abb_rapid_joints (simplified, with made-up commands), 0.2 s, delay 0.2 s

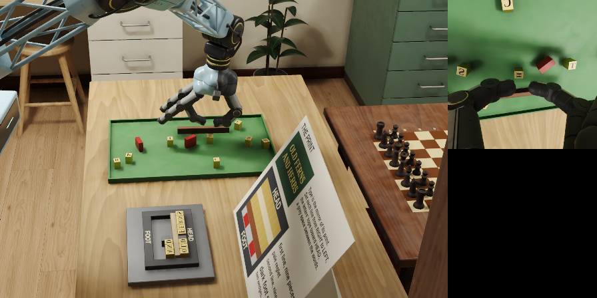R joints 3 53 50 97 -43 56 -118, 638 350 67, -10 0 -99, -99 -1 10, 18, tips 0 -22 158, 30 125 157, 0 19 161, -30 125 157. Torso joints 514. Camera 698 -1245 1030, -1 84 -55, 100 3 3
MoveAbsJ [3.5,53.2,49.8,97.2,-42.7,56.5,-118.4], v10, fine, tool0;
g_MoveTo 18.3;
Set_thumb [0.0,-22.2,158.1];
Set_index [30.3,124.6,156.8];
Set_middle [0.0,19.4,160.6];
Set_ring [-30.3,124.6,156.9];
Set_torso [513.9];

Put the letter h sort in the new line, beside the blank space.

MoveAbsJ [3.1,54.1,49.0,97.1,-43.3,55.5,-118.1], v60, fine, tool0;
g_MoveTo 18.1;
Set_thumb [0.0,-22.0,158.1];
Set_index [30.3,124.7,156.8];
Set_middle [0.0,19.3,160.7];
Set_ring [-30.3,124.7,156.8];
